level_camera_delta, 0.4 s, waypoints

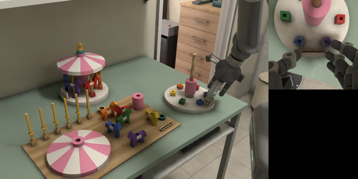R 341 562 944, -25 94 24, 59 -5 81, 55, tips 0 -40 175, 30 48 178, 0 39 179, -30 48 178. Base. Camera 635, 0 50 87, 100 -1 0

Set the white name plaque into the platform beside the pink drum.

R499506500502501498485t500506499i500500500m500492499r500500500
